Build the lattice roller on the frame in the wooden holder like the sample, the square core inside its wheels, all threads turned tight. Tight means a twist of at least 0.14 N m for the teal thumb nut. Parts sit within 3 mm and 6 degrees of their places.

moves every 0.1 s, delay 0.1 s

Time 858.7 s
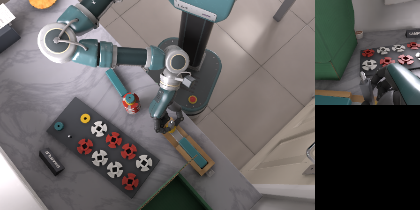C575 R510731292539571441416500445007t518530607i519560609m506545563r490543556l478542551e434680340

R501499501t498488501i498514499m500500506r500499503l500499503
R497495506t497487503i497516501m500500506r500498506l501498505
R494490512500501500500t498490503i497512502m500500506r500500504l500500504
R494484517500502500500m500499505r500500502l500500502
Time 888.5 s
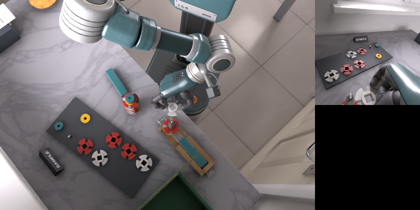C575 R510709301500590457400500500029t516517607i516578608m506545563r489543556l478542550e464633335

R500501480500498500500
R500502485500498501500
R500503490500498501500
R501507496
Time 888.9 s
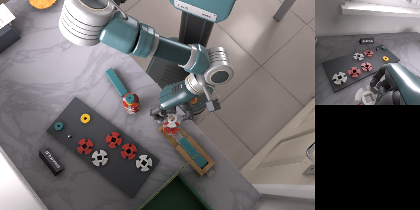C575 R509710294501591458400499497029t516517607i516578608m506545563r489543556l478542550e464635334

R501511499
R501512501
R501510501
R501506501
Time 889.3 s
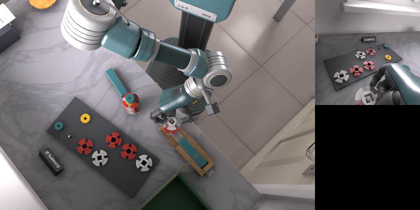C575 R509714293501591458400499497029t516517607i516578608m506545563r489543556l478542550e464637332

hold
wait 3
R500500501
R500501501
R501502501
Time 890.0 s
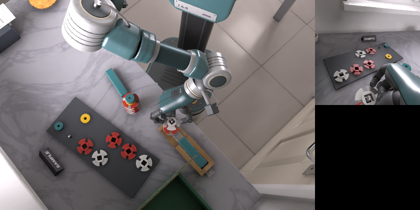C575 R509715293501591458400499497029t516517607i516578608m506545563r489543556l478542550e464638332

R501502501
R501503501
R501504501
R501504501t498507498i502492497
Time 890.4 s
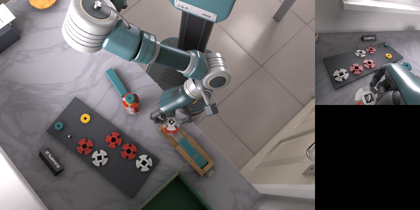C575 R509716293501591458400499497029t516517607i516578608m506545563r489543556l478542550e465638332

R501503501
hold
hold
hold
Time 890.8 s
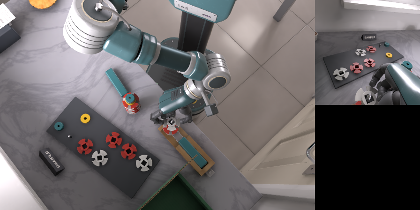C575 R509717293501591458400499497029t515517607i517578608m506545563r489543556l478542550e465639331

hold
R501512501
R501523501500501500500e498521491
R501531501e495538487
R501530501500502500500e491543488
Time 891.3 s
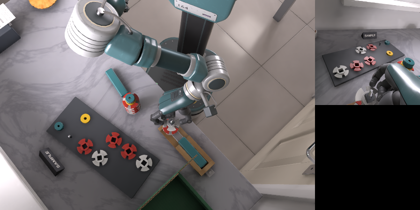C575 R509723293501591458400500498029t515517607i517578608m506545563r489543556l478542550e464647328

R501523501e494532492
R501514501t501507498
R501507501
R501502501
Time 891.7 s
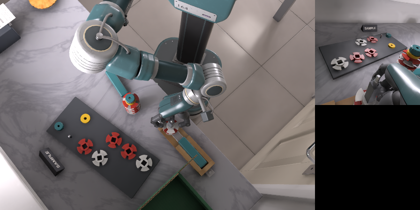C575 R509732293500591458400500499029t515517607i517578608m506545563r489543556l478542550e463656326

hold
hold
Rt500505498i500494498
R501500501500499500500t500502500i500498500
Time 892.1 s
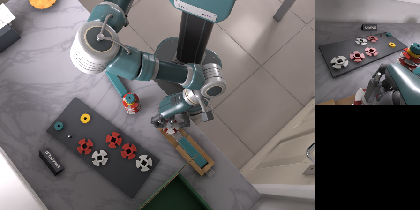C575 R509732293500591458400500499029t516517607i517578608m506545563r489543556l478542550e464656326

Rt500499500i500501500
R501498501500501500500t500498500i500501501
R501492501t500497501i500502502
R500483502500500500500t499496503i499502503m500499504r500500503l500499503
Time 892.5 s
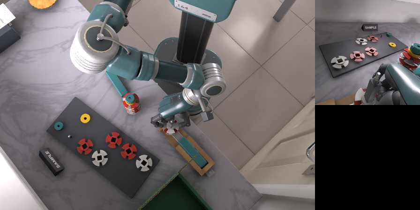C575 R509732294500591458400500499030t516516607i517579609m506545563r489543556l478542550e464655326

R498473505498497500500t499497502m500499506r500499503
R496467508497495500500t500499501i499500500m500500506r500498507l501498506
R492467510494492500500m500500506r500499504l501499503
R488470510493488499500m500500505l501498503
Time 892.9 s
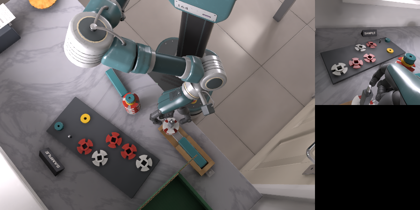C575 R509722295502590456400500496034t515513610i516580611m506544568r490541560l478540554e460650329

R485474509492485498500m500499504r500500502l501499503
R482477507491484498500
R479480502492483498500m500500501r500500502
R477482495494483499500r500500502l500500501
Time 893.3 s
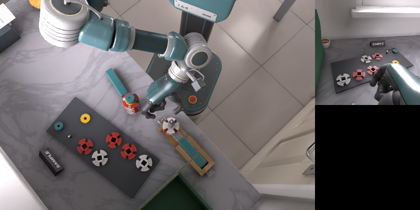C575 R503711298513584447403500476033t515513610i515580610m506543574r490541564l479539558e448641338

R472487486497483499500
R468493479499483500500
R462502475500483500500
R459510475501482501500
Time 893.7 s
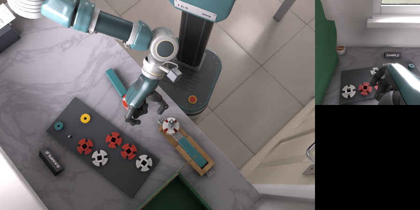C575 R489705292529581449413500450033t515513610i515580610m506544574r490541565l478539559e424643360

R459519480503482503500e469519540
R462523487504482504500e477516535
R467526493504482504500e482514530
R471528497504482504500
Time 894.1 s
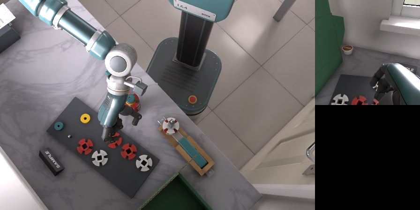C575 R473713285537585462429500430033t515513610i515580610m506544574r490541565l478539559e414650375

R475529499504483505500
R478531500503484506500e490520513
R485532500502486505500e493521506
R491533501502489504500e495522501
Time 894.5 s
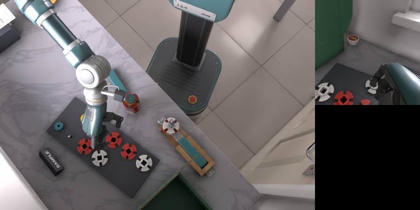C575 R464724285539589475446500416033t515513610i515580610m506544574r490541565l478539559e411654380

R499526500501493503500e496521499
R502517499e499517496
R503508499500499500500e500508497
hold
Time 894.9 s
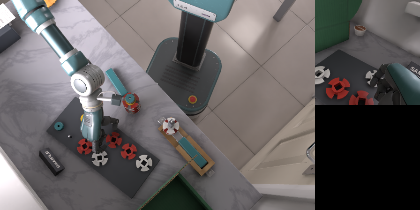C575 R461735285538591481456500410033t515513610i515580610m506544574r490541565l478539559e409662379

hold
hold
R504503500
R507508499
R508510499
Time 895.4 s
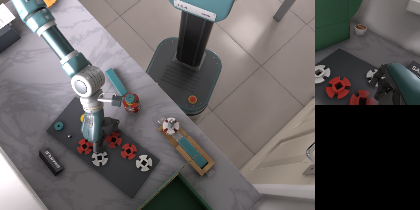C575 R462737284538590481456500410033t515513610i515580610m506544574r490541565l478539559e409663379

R506509499
R503506500
R502504501
hold
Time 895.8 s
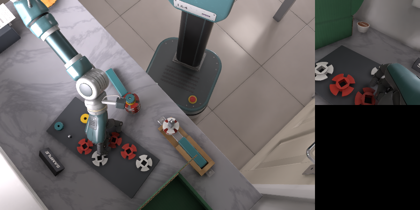C575 R464741284539590481456500410033t515513610i515580610m506544574r490541565l478539559e410666376

hold
R501500501
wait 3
R501501500t501504497i501495497
hold
R502501500t501505497
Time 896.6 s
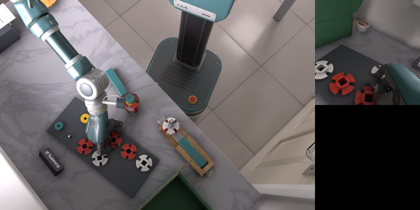C575 R464741284538590481456500410030t516516608i516577608m506544574r490541565l478539559e410667376

Rt499500500
Rt499502500i500495499m500500499
R501499501t499504500i501492498m500500497r500500497l501501498
R501492501t500506499i501492498
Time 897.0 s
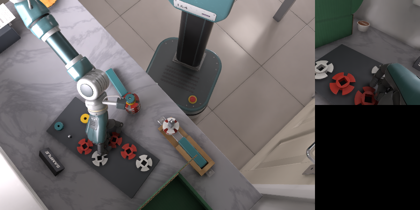C575 R464741284538590481456500410029t516516607i516577608m506544574r490541565l478539559e410667376

R503483501500501500500m500500497r500500497l501501497
R509471500498504497500i501493498m500500497r500500497
R517463499497508494500m500500497l500500498
R524460499495511492500m500500497r500500497l500500498e501492500
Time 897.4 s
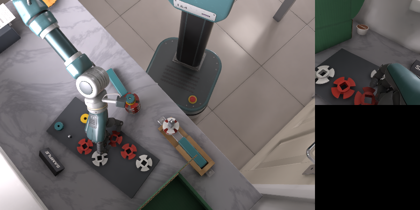C575 R466733284540589478452500412029t516516608i516576608m506544569r490541561l479540556e409663378

R530462500494514491500e504493492
R535464502494516492500m500500497r500501497l500501498
R538465505495517494500
R541469510497517497500m500500497r500501498l500501498
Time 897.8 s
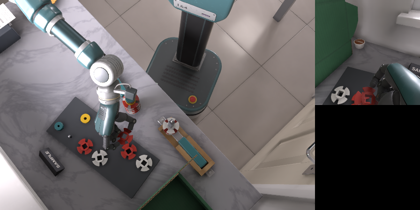C575 R478717283544582462435500424029t516516608i516576608m506544566r490541558l478540553e413660371

R542473516500517500500
R542481525504516503500m500501498r500501498l500501498e534474455
R540488531507514505500e540473456
R535495532509512506500e541477461
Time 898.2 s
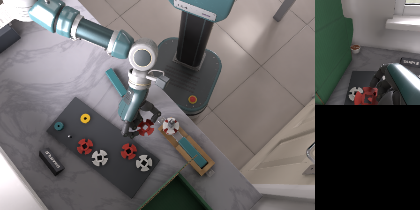C575 R493708289535581454421500439029t516516608i516576608m506544564r490542557l478541552e421654358

R529500529510509506500
R520504521509505505500
R512506514507503504500
hold
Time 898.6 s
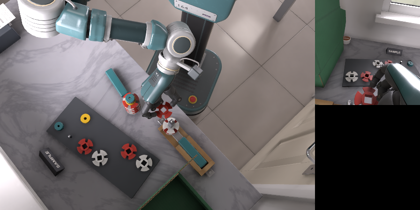C575 R504707301523589460413500450029t516516608i516576608m506545563r490542556l478542551e437647344

R503502502
hold
hold
hold
hold
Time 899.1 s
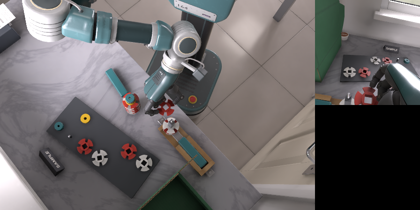C575 R505709303521590463413500451029t516516608i516576608m506545563r490542556l478542551e439646342

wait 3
R505500493500500499500
R509500486
R511501482
R510501482500499499500
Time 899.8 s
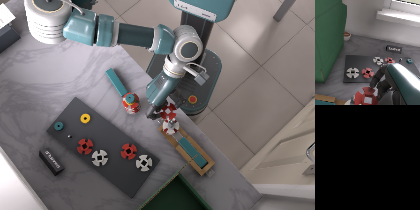C575 R507709298522590463413501451029t516516608i516576608m506545563r490542556l478542551e441647340

R507502486
R505503492
R503508497499500500500
R502511499
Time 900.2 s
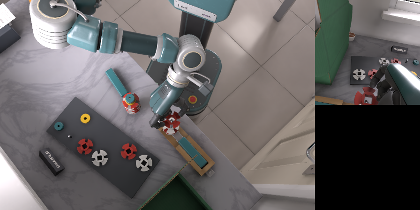C575 R509710294523590463413502450029t516516608i516576608m506545563r490542556l478542551e442648339

R501512501
R501510501
R502506501
hold
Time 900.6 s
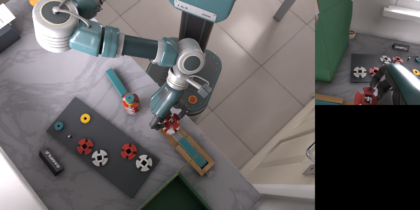C575 R509715293523590462413502450029t516516608i516576608m506545563r490542556l478542551e443651338

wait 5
R500499501
hold
hold
R502500500
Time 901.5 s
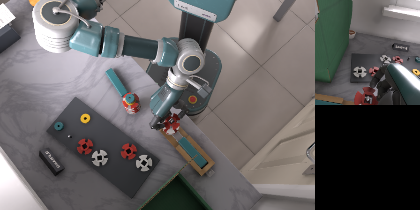C575 R509715294523590462413502450029t516516608i516576608m506545563r490542556l478542551e443651338

hold
hold
R502501500
R502502500
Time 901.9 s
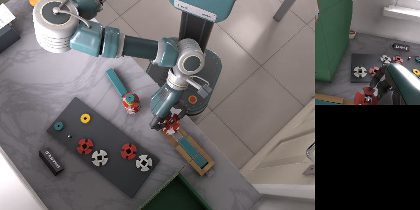C575 R509715293523590462413502450029t516516608i516576608m506545563r490542556l478542551e443651338

R502502501
R501502501
R501503501
R501504500
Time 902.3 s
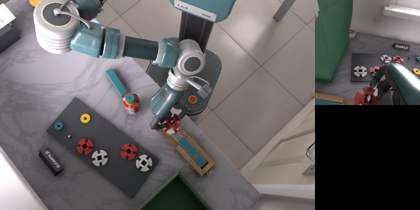C575 R509716293523590462413502450029t516516608i516576608m506545563r490542556l478542551e443652337

R502504500
hold
hold
R501499501
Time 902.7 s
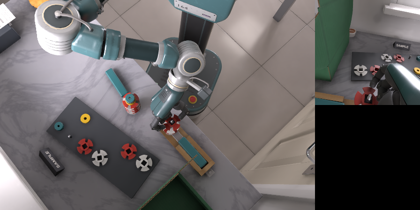C575 R510717293523590462413502450029t516516608i516576608m506545563r490542556l478542551e443653337

hold
R501501501
R501509501
R502518501500501500500
R502524501
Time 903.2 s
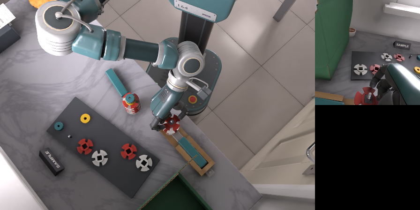C575 R510721293523590462413502451029t516516608i516576608m506545563r490542556l478542551e444655336

R501524501500501500500
R501519501500501500500
R502512501
hold
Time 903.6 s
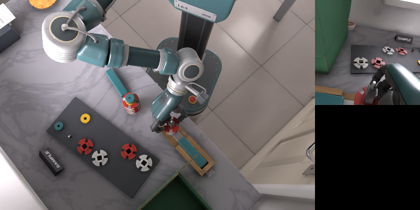C575 R510728293523590462412502452029t516516608i516576608m506545563r490542556l478542551e445659334

R501501501
R501500501
hold
Rt501505498i501495499
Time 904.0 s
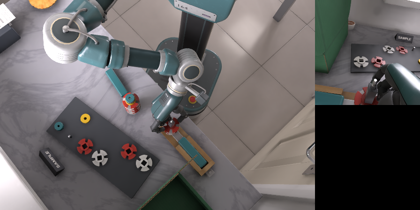C575 R509729293523590462412502452029t516516608i516576608m506545563r490542556l478542551e445660334

Rt500502500i500498500
R501500500500499500500t500499501i500501500
Rt499498502
R501498501500501500500t499497503i500502500
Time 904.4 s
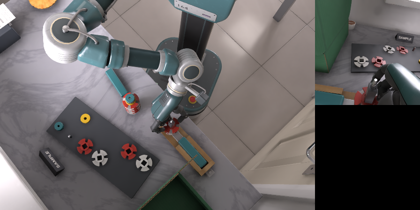C575 R509729293523590462413502451030t516515609i516577608m506545563r490542556l478542551e445660334

R501492502t499499501i499503502m500499504r500500503l500499503
R500484502i499503503m500498507r500499504
R496473504498500499500t500500499m500498507r500498507l501498506
R490464505495501498500m500500506l501499503
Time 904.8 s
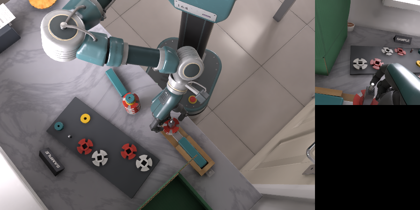C575 R509723294523589461412502452032t515514610i515580611m506543569r490541560l478540554e443657336

R482460506491503496500m500501504r500500504l500500503
R475461504488503494500m500501503r500500502l500500502
R472468499487502494500r500500502
R472478493489500495500m500500501
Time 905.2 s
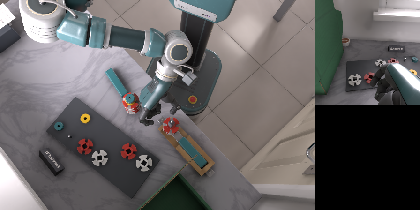C575 R499707295528580447411502455033t515514610i515581611m506544573r490541564l478540558e431651347

R471490486492497496500r500500502l501500501
R468500480494494498500e468510537
R463510477497492499500e470514539
R461516477499490500500l500499501e473517539
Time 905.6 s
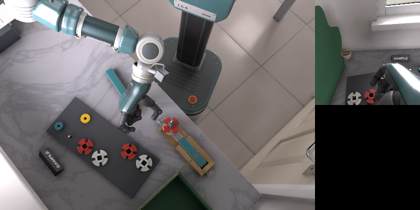C575 R486706287535574443414501448033t515514610i515581611m506543574r490541566l479540559e419654362

R459521478501490502500e478517535
R459523480504491504500e483513528
R459525482507491506500e490506520
R460526483508492507500e495503511
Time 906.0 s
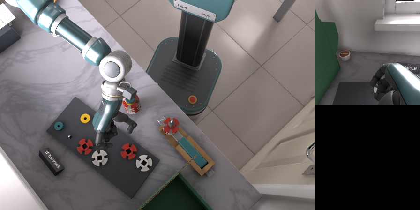C575 R468716279539579453422501437033t515514610i515581611m506543574r490541566l479539560e412659374

R462529484509493508500e499503502
R465531485509493509500e501502496
R473531487508494509500e503503491
R483529489506496507500e505506486
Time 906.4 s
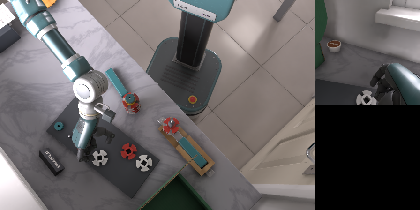C575 R454727273534587466428501430033t515514610i515581611m506543574r490541566l479539560e412660374

R493524492503498504500e504507488
R499516495501500502500
R502507498
hold
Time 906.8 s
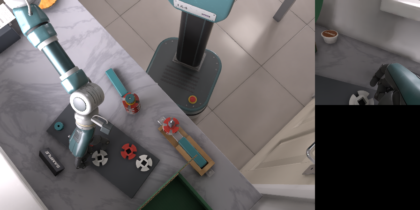C575 R451736270531591471430500428033t515514610i515581611m506543574r490541566l479539560e413662369

hold
hold
R504504499
R507508498
R507510497
